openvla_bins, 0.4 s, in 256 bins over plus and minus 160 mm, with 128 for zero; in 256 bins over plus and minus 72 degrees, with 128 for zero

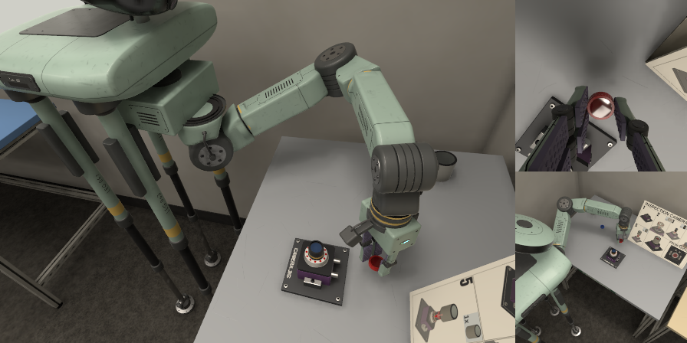R 232 170 589, 14 71 69, 35 61 -71, 28. Base. Camera 624, -14 -72 -68

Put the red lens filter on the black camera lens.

114 110 115 118 72 74 43 128 128 128
